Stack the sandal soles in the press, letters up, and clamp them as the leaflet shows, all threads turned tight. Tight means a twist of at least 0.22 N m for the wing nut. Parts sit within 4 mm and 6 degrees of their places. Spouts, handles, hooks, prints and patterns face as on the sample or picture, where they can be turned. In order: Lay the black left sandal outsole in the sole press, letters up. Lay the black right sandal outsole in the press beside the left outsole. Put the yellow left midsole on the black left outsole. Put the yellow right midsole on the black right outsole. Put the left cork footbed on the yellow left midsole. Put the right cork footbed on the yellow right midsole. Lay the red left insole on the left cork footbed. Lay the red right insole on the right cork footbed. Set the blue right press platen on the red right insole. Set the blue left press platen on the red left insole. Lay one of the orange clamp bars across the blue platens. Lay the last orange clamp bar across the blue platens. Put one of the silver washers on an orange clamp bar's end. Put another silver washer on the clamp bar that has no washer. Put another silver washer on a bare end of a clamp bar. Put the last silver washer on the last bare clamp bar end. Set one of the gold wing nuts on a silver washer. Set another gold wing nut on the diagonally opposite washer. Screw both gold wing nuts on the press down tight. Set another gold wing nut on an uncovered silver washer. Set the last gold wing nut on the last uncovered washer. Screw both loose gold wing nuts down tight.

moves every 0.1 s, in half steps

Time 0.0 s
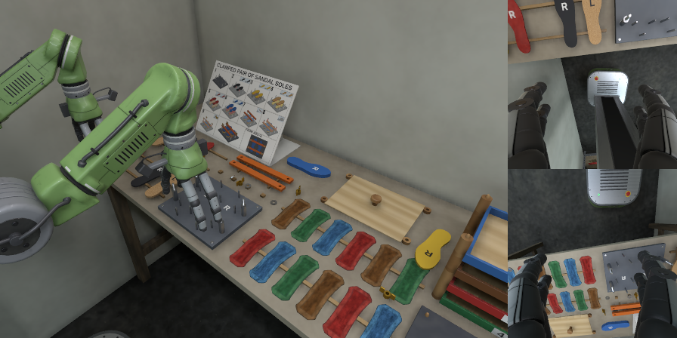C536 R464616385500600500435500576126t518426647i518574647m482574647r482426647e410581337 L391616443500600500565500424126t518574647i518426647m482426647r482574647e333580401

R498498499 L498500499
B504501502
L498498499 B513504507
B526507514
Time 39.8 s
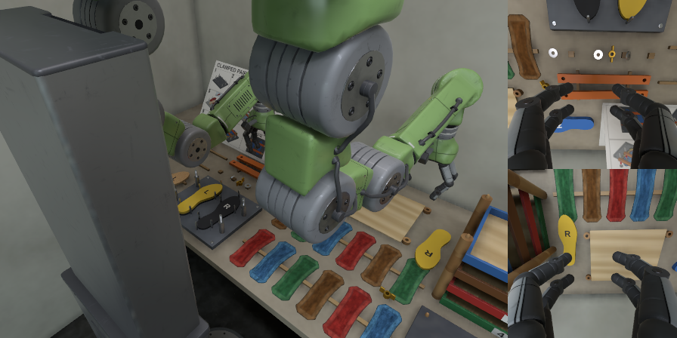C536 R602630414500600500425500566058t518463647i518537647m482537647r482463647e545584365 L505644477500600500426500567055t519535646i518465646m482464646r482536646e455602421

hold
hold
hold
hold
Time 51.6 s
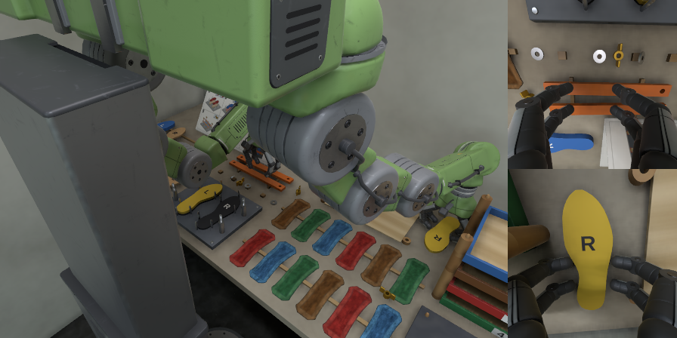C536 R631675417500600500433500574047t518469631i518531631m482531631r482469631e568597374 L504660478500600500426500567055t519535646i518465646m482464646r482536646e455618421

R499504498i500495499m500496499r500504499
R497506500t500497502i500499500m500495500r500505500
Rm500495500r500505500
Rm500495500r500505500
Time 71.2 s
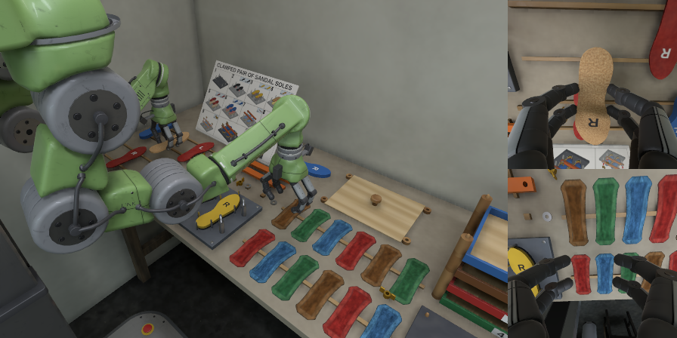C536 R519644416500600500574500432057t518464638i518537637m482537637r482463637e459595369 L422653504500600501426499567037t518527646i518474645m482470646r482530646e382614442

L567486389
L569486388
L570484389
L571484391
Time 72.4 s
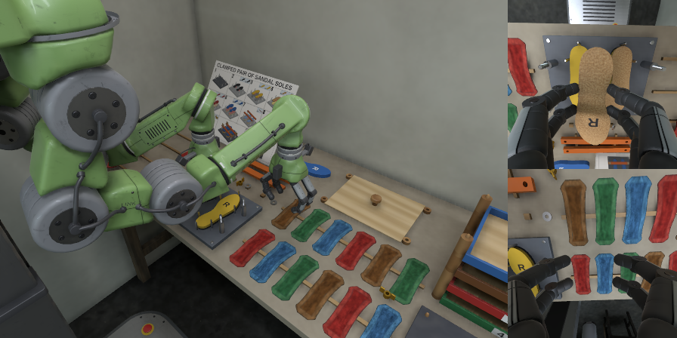C536 R519644416501600500574500432057t518464638i518537637m482537637r482463637e459595369 L466647436499600501426499567037t518527646i518474645m482470646r482530646e395612425

L522560462
L506554486
L497532497
hold
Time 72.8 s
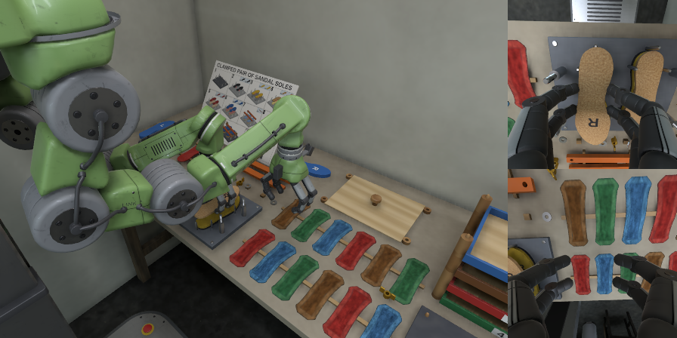C536 R519644416500600500574500432057t518464638i518537637m482537637r482463637e459595369 L470658431500600500426500567037t518527646i518474645m482470646r482530646e396619424

hold
hold
hold
hold
L499500501
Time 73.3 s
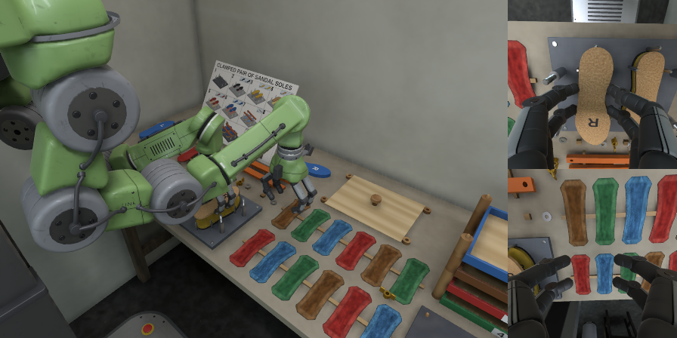C536 R519644416500600500574500432057t518464638i518537637m482537637r482463637e459595369 L470658431500600500426500567037t518527646i518474645m482470646r482530646e396619424

hold
hold
L497498500
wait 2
L500504503500496500500
L501508504500494500500
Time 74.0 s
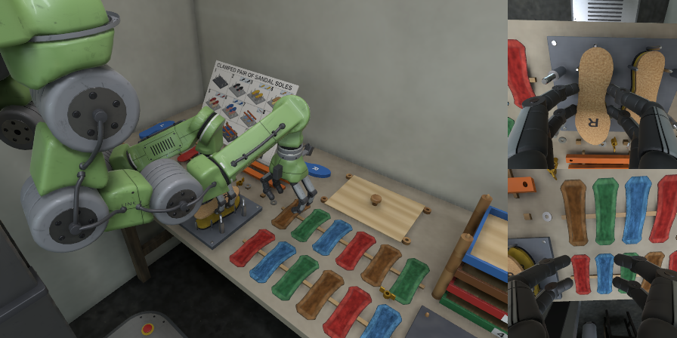C536 R519644416500600500574500432057t518464638i518537637m482537637r482463637e459595369 L470659432500600500425500566037t518527646i518474645m482470646r482530646e396619424

L501506501
L500504500
L497512500
L497522500
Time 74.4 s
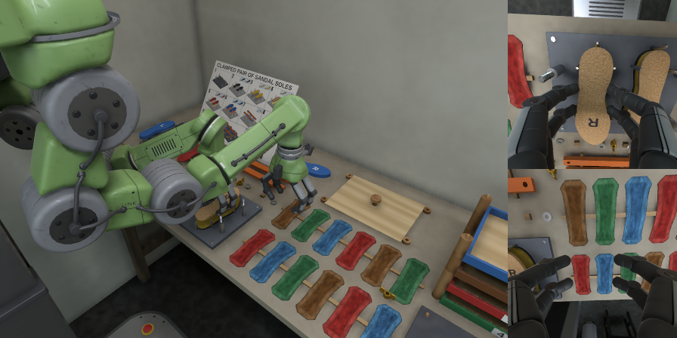C536 R519644416500600500574500432057t518464638i518537637m482537637r482463637e459595369 L470661432500600500424500565037t518527646i518474645m482470646r482530646e396620424

L497524500
L497520500
L497510500
hold
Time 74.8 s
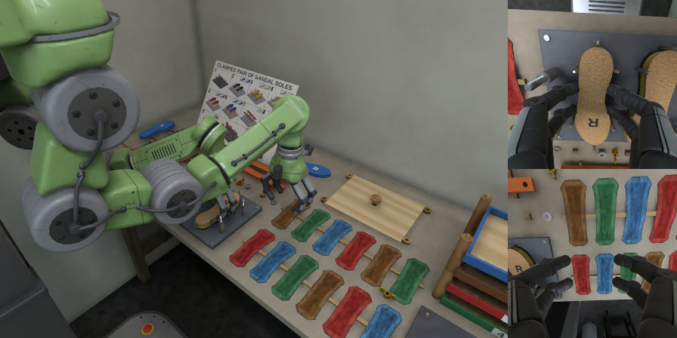C536 R519644416500600500574500432057t518464638i518537637m482537637r482463637e459595369 L470665432500600500424500565037t518527646i518474645m482470646r482530646e395621424

hold
Lt500496499i500505499m500508498r500492498
Lt501500500i500501500m500501500r500499500
Lt500501500i500499500m500499500r500501500
Lt500502500i500499500m500499500r500502500
L497496500t500502500i500498500m500498500r500502500
L497490500t500503500i500497500m500497500r500502500
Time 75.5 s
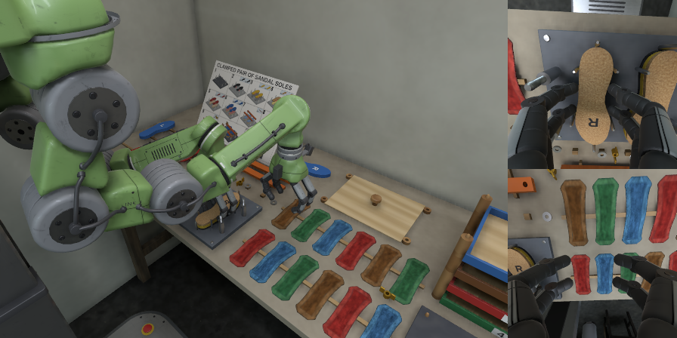C536 R519644416500600500574500432057t518464638i518537637m482537637r482463637e459595369 L470665432500600500424500565041t519529646i518472646m482468646r482532646e395621424

L499468499t500509500i500490500m500492500r500508500
L497444505t500514500i500484500m500487500r500513500
L484430533t500515501i500484501m500487500r500513500
L471432566
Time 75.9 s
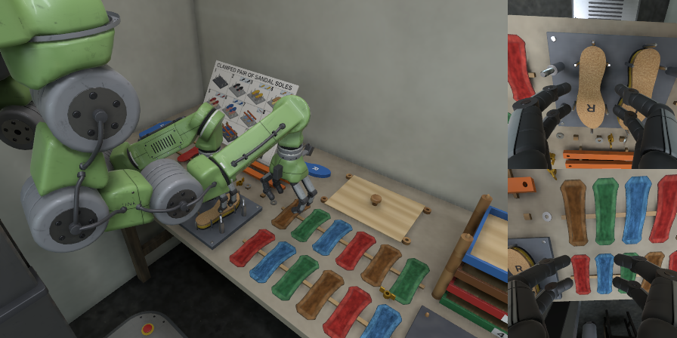C536 R519644416500600500574500432057t518464638i518537637m482537637r482463637e459595369 L469655435501600500424500565067t519542646i518459646m482457646r482543647e396618425

L458456594m500496500
L451482613
L449498618i500499500
L449504618501502501500
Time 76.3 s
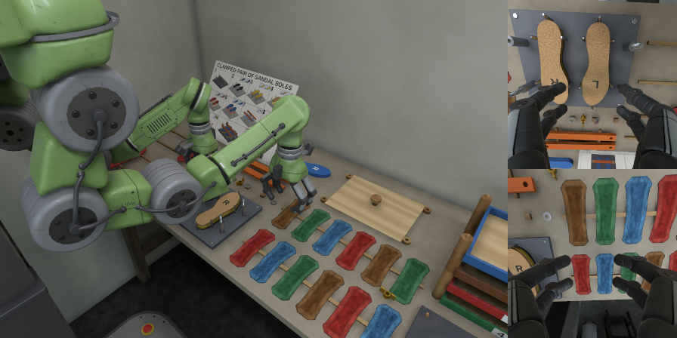C536 R519644416500600500574500432057t518464638i518537637m482537637r482463637e459595369 L460649457501600499424501565077t519547647i518454647m482453646r482547646e393614431

L451506619
L449506618
L448506619
L448506619
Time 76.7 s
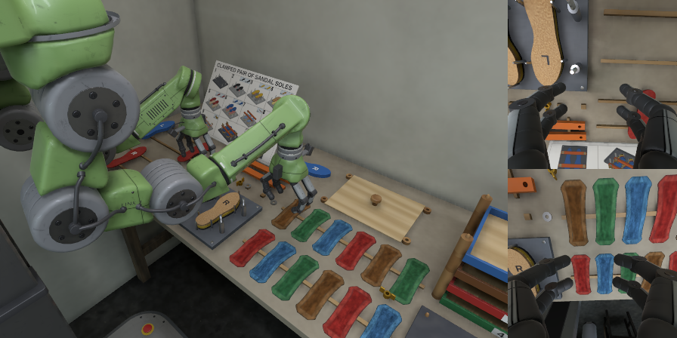C536 R519644416500600500574500432057t518464638i518537637m482537637r482463637e459595369 L449650483500600499425501566077t519547647i518454647m482453646r482547646e391613439

L451504619
L451504619
L451506619
L450512615503502500500
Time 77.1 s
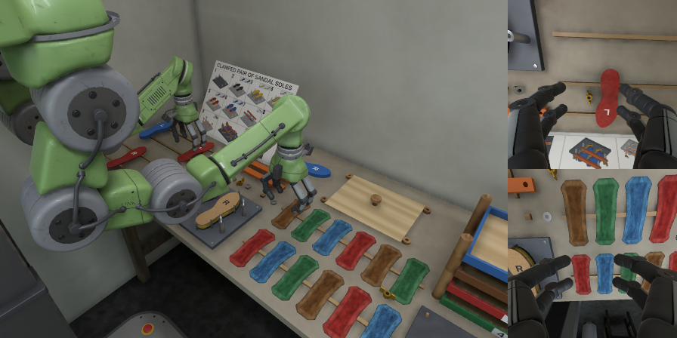C536 R519644416500600500574500432057t518464638i518537637m482537637r482463637e459595369 L439652509500600499425501566077t519547647i518454647m482453646r482547646e392611451

L458528600
L466548579
L480556544
L494552514
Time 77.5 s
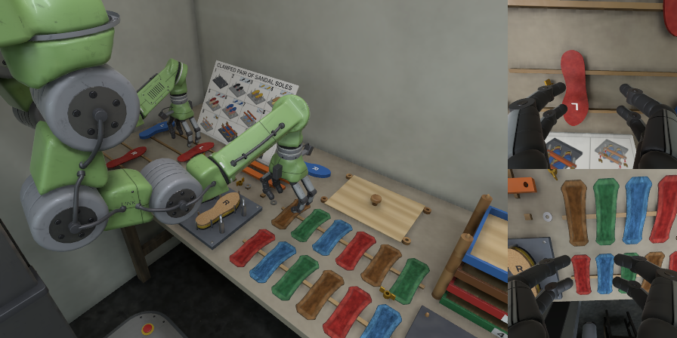C536 R519644416501600500574500432057t518464638i518537637m482537637r482463637e459595369 L431661526500600499425501567077t519547647i518454647m482453646r482547646e392610461

L500532500
hold
hold
hold
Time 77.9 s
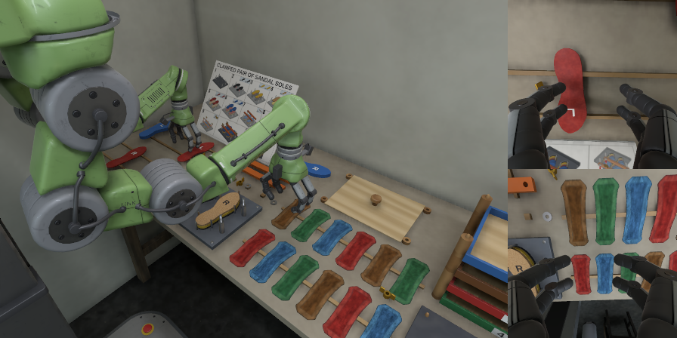C536 R519644416501600500574500432057t518464638i518537637m482537637r482463637e459595369 L431665526500600500425500567077t519547647i518454647m482453646r482547646e392611460

L503502497501498499500t500503500i500497500m500497500r500503500
L503506497t500508500i500491500m500492500r500508500
L503506497501498499500t500514500i500486500m500486500r500514500
L500504497t500516500i500483500m500483500r500517500
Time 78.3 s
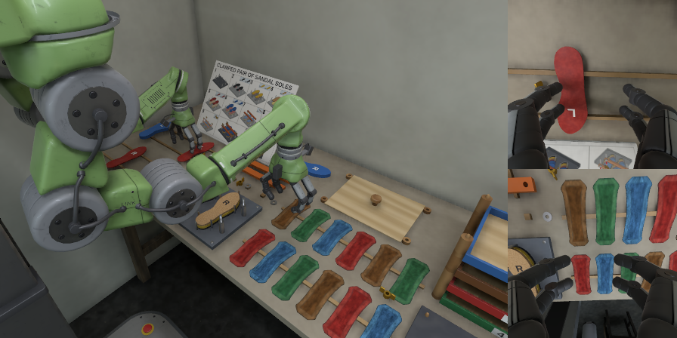C536 R519644416500600500574500432057t518464638i518537637m482537637r482463637e459595369 L432666526501600501425500566092t519554647i518446647m482446647r482553647e392612460

L499504499t500513500i500484500m500484500r500516500
L499506499t500511500
L499506499
L499506499m500499500
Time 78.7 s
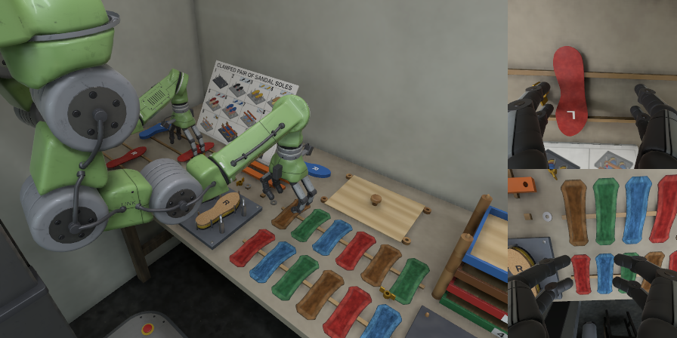C536 R519644416500600500574500432057t518464638i518537637m482537637r482463637e459595369 L432668526501600501424500565124t519570647i518431647m482431647r482569647e392612459

L499510499t500499500
L499512499
L499510499
L499508499
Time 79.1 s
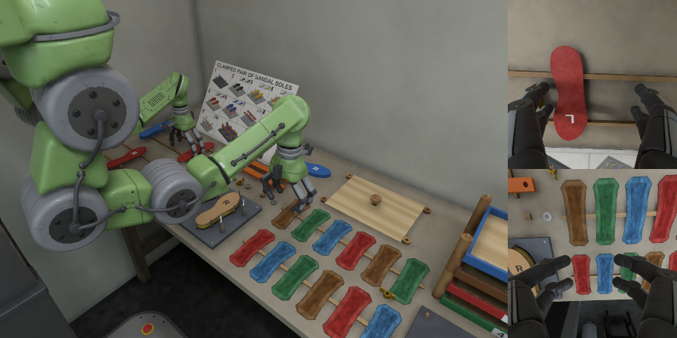C536 R519644416500600500574500432057t518464638i518537637m482537637r482463637e459595369 L432670526501600501424500565123t519569647i518430647m482430647r482570647e392613459

L499504499
L499502499
hold
hold
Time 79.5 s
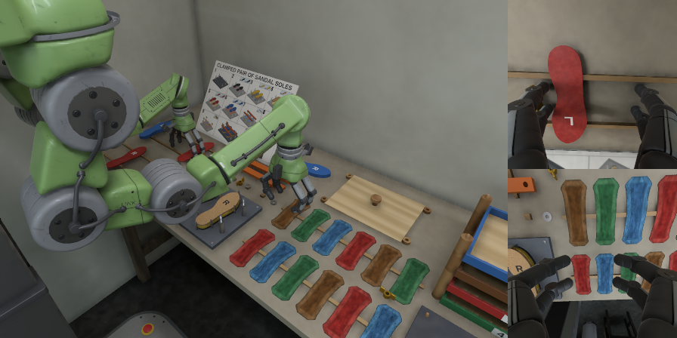C536 R519644416500600500574500432057t518464638i518537637m482537637r482463637e459595369 L432671526501600501424500565123t519569647i518430647m482430647r482570647e392613459

hold
hold
hold
L500498497
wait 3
L499500499t500495500i500505500m500506500r500494500
Lt500490500i500510500m500511500r500489500
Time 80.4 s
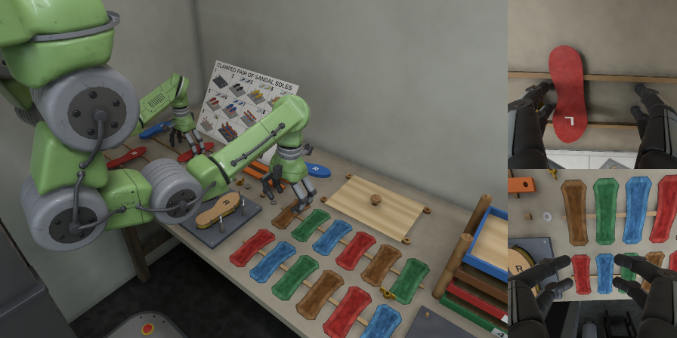C536 R519644416500600500574500432057t518464638i518537637m482537637r482463637e459595369 L432671526501600501424500565121t519568647i518431647m482432647r482569647e392613459

L499500499t500489500i500511500m500512500r500488500
Lt500492500i500510500m500511500r500489500
Lt500495499i500510499m500512500r500488500
Lt500496499i500510499m500512500r500488500
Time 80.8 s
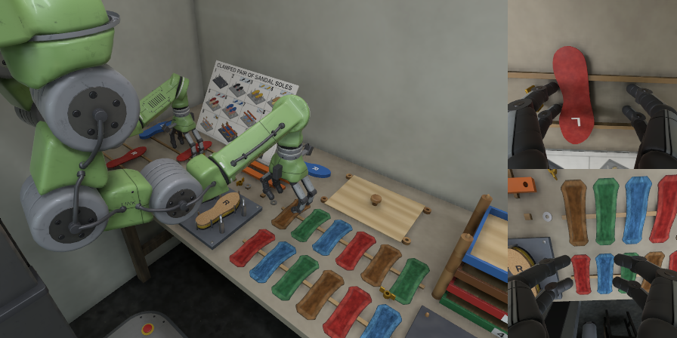C536 R519644416500600500574500432057t518464638i518537637m482537637r482463637e459595369 L432671526501600501424500565096t519556647i518444647m482446647r482554647e392613459

Lt500495500i500511500m500512500r500488500
Lt500493500i500512500m500512500r500488500
Lt500492500i500513500m500512500r500488500
Lt500491500i500512500m500512500r500488500
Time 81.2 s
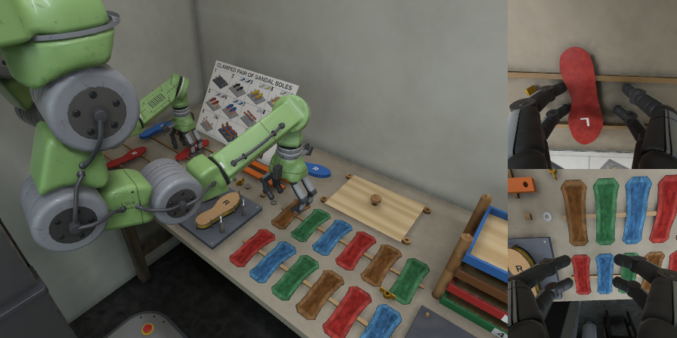C536 R519644416500600500574500432057t518464638i518537637m482537637r482463637e459595369 L432671526501600501424500565075t519549647i518458647m482460647r482540647e392613459

Lt500491500i500512500m500512500r500488500
Lt500491500i500512500m500512500r500488500
Lt500490500i500512500m500511500r500490500
Lt500488500i500506500m500500499r500500499
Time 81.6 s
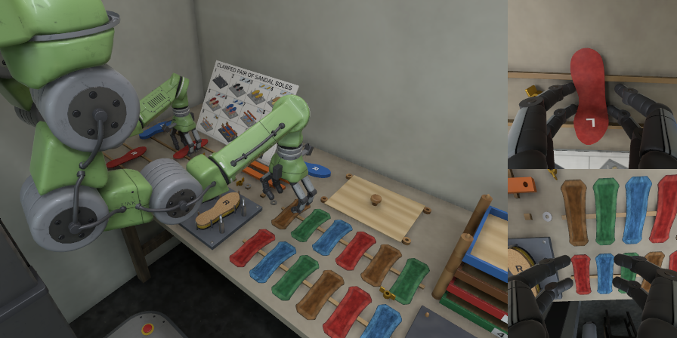C536 R519644416500600500574500432057t518464638i518537637m482537637r482463637e459595369 L432671526501600501424500565052t519538647i518470647m482470647r482530647e392613459

Lt500488500i500498500m500499499r500500499
Li500500499m500503499r500497499
Lt500500499i500507498m500509498r500491498
Lt500498498i500514497m500516497r500485497
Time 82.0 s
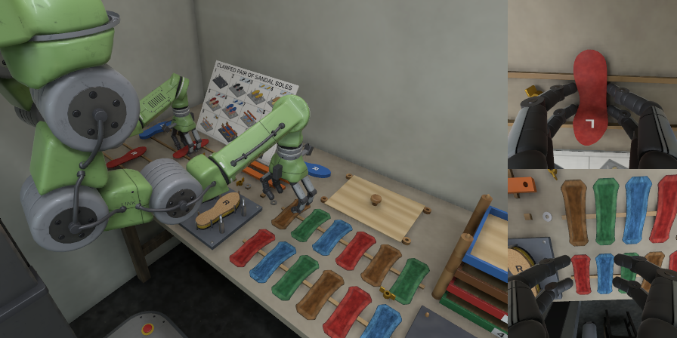C536 R519644416500600500574500432057t518464638i518537637m482537637r482463637e459595369 L432671526501600501424500565040t519527647i518471646m482470647r482530647e392613459

Lt500493497i500519495m500520495r500480495
L499494496t500492498i500516496
L499476487i500514496r500479494
L502454472r500480495
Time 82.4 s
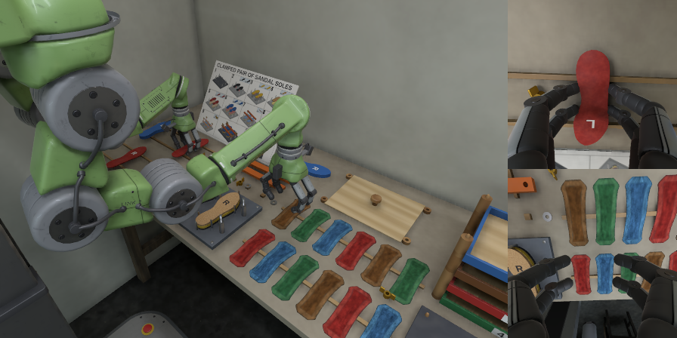C536 R519644416500600500574500432057t518464638i518537637m482537637r482463637e459595369 L432669525501600501424500565037t519528646i518476646m482473646r482530647e391613458

L505444442
L509442414
L516450397
L523460391499502501500
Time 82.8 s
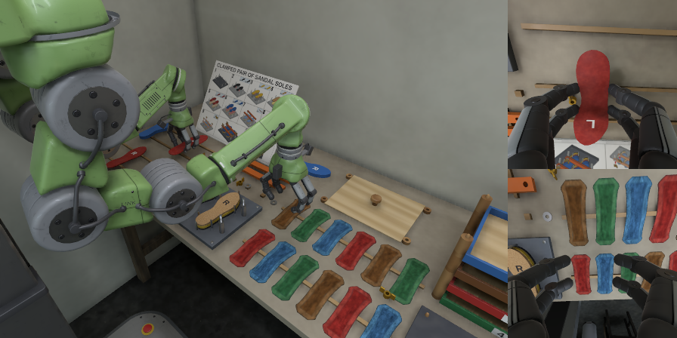C536 R519644416500600500574500432057t518464638i518537637m482537637r482463637e459595369 L434658509501600502424500565037t519528646i518476646m482473646r482531647e389615448

L529468388
L532472388
L533476387
L533478387
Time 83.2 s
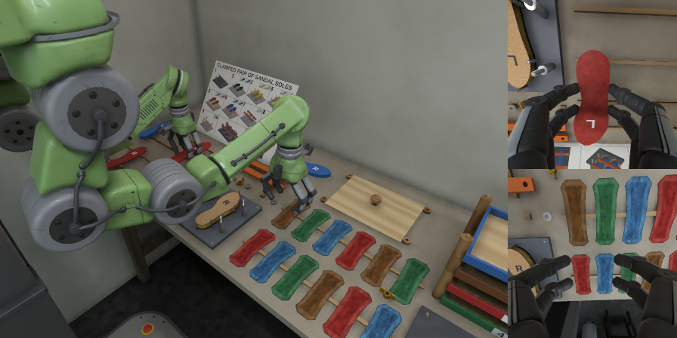C536 R519644416500600500574500432057t518464638i518537637m482537637r482463637e459595369 L441652485501600502425499566037t519528646i518476646m482473646r482530647e386615436

L533478387
L533478387
L533482387496502501500
L532492391
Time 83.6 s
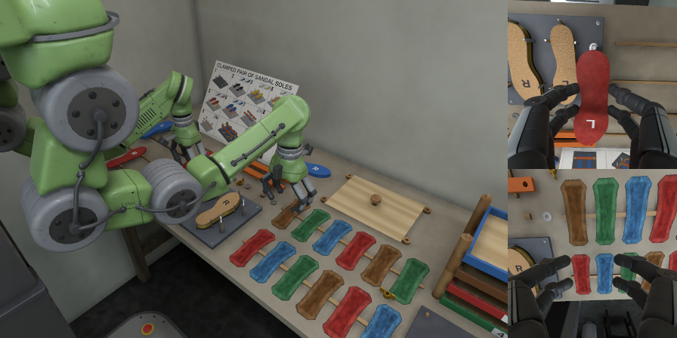C536 R519644416500600500574500432057t518464638i518537637m482537637r482463637e459595369 L449647461500600501425499566037t519528646i518476646m482473646r482530647e384613429

L525522414
L516552440
L507560469
L502550490
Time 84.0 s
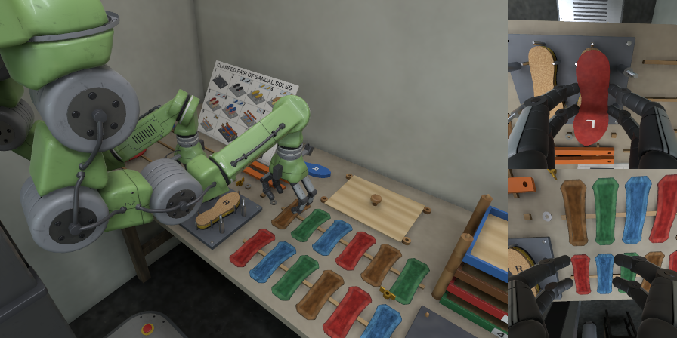C536 R519644416500600500574500432057t518464638i518537637m482537637r482463637e459595369 L453656448500600501425499567037t519528646i518476646m482473646r482530647e384619426

L499528499
hold
L496500498
hold
